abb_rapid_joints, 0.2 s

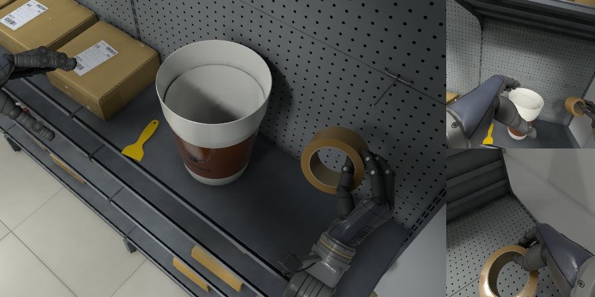R joints 24 31 -27 75 12 23 66, 681 -206 364, 77 59 25, 33 -70 64, 11, tips 15 33 125, 21 59 126, 4 59 125, -12 54 122, -28 53 109. L joints 62 66 -25 138 65 -89 81, 413 190 466, 56 -64 -52, -83 -43 -36, 96, tips 15 12 123, 21 -106 124, 4 -106 125, -13 -107 122, -28 -104 102. Torso joints 788. Camera 229 -292 972, 44 37 -82, 64 -77 0
T_ROB_R: MoveAbsJ [23.9,31.1,-27.0,75.4,12.2,22.6,66.0], vmax, fine, tool0;
T_ROB_R: g_MoveTo 11.2;
T_ROB_R: Set_thumb [14.9,32.6,124.8];
T_ROB_R: Set_index [20.7,58.6,126.3];
T_ROB_R: Set_middle [4.3,58.9,125.2];
T_ROB_R: Set_ring [-12.4,54.2,121.8];
T_ROB_R: Set_little [-28.0,53.4,108.8];
T_ROB_L: MoveAbsJ [62.2,66.3,-25.2,137.6,64.7,-89.1,81.1], vmax, fine, tool0;
T_ROB_L: g_MoveTo 96.0;
T_ROB_L: Set_thumb [15.0,11.9,123.1];
T_ROB_L: Set_index [21.1,-105.6,124.2];
T_ROB_L: Set_middle [4.0,-106.2,125.3];
T_ROB_L: Set_ring [-12.6,-106.9,121.5];
T_ROB_L: Set_little [-28.2,-104.4,102.2];
Set_torso [788.1];

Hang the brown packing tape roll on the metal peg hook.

T_ROB_R: MoveAbsJ [14.6,33.3,-17.1,71.7,17.0,29.6,56.5], vmax, fine, tool0;
T_ROB_R: g_MoveTo 0.0;
T_ROB_R: Set_thumb [17.0,57.9,115.4];
T_ROB_R: Set_index [19.9,43.1,120.3];
T_ROB_R: Set_middle [3.9,53.8,122.7];
T_ROB_R: Set_ring [-11.7,49.2,119.8];
T_ROB_R: Set_little [-27.9,53.4,108.8];
T_ROB_L: MoveAbsJ [62.3,66.2,-25.2,137.6,64.7,-89.1,81.0], vmax, fine, tool0;
